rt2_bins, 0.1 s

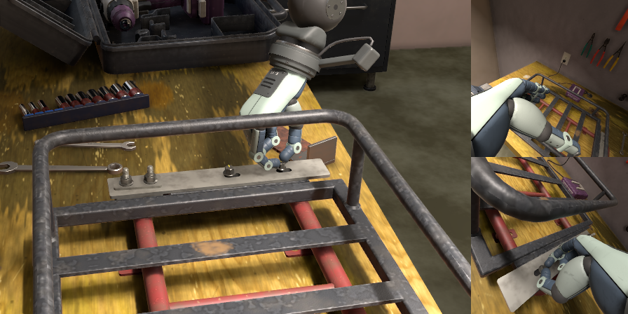R 526 -140 977, -9 19 -98, 100 2 -8, 0, tips 14 31 91, 16 46 93, 5 38 53, -9 36 47. L 516 159 1352, 33 -78 -53, -86 -48 17, 81, tips 13 10 103, 18 -89 104, 3 -89 105, -11 -90 102. Camera 1046 505 1470, -50 -71 -50, -83 56 2

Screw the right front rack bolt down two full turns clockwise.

0 128 128 128 128 127 114 254 128 128 128 128 128 128 128 128 128 128 128 128 128 128 128 128 128 128 0 128 128 128 128 128 128 128 128 128 128 128 128
